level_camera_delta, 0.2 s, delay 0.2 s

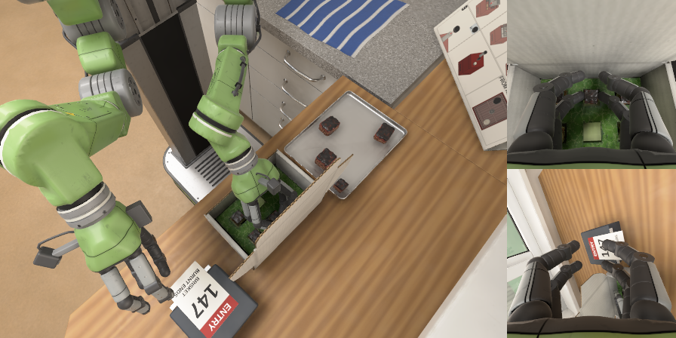R -169 464 22, 30 79 -54, -38 61 69, 32, tips 18 -24 146, 18 24 147, -18 24 147, -18 -24 147. L 30 608 161, 44 74 -50, -75 0 -66, 19, tips 18 18 147, 18 -17 146, -18 -18 147, -18 18 147. Base. Camera 652, -4 91 42, 100 4 0

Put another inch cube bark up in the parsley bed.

R500500500500500500501t500500501i500500500m500500500r500500500 L500500500500500500512t500506500i500493500m500500498r500499498 B500500500
